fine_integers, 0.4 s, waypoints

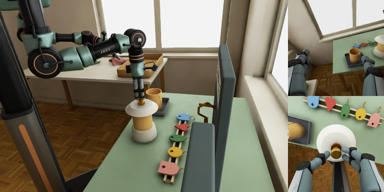R 361 -228 221, 0 0 -100, -48 -88 0, 28, tips 0 -23 145, 12 22 146, -12 22 147. L 461 202 324, 69 -65 -32, -73 -62 -29, 126, tips 0 75 145, 12 -74 147, -12 -74 147. Base. Camera 56 -900 578, 39 81 -45, 88 -47 -8
36119,-22797,22060,30451,-7720,47,2834,0,-2347,14540,1152,2151,14611,-1151,2244,14657,46060,20191,32379,20342,-12047,16487,12610,0,7515,14544,1152,-7409,14653,-1151,-7409,14653,0,0,0

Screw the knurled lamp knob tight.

35948,-22847,22059,30731,6461,7,3000,0,-2350,14534,1152,2241,14608,-1152,2290,14654,46041,20184,32379,20340,-12057,16498,12610,0,7516,14544,1151,-7410,14652,-1152,-7410,14652,10,-14,-1
